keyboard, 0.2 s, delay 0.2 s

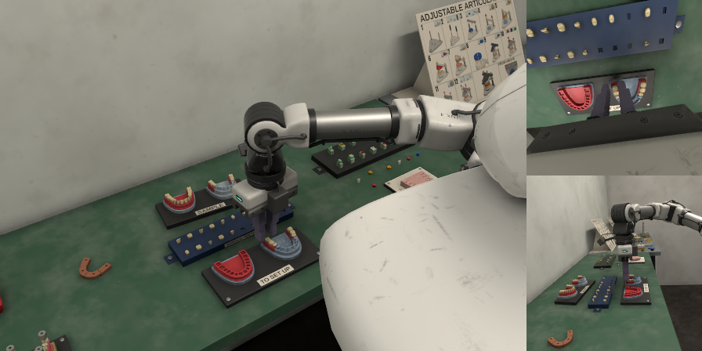R -2 641 692, 0 100 0, 78 0 63, 16. Base. Camera 689, -1 60 80, 100 1 0

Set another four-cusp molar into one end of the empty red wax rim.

> a8 r2 q8
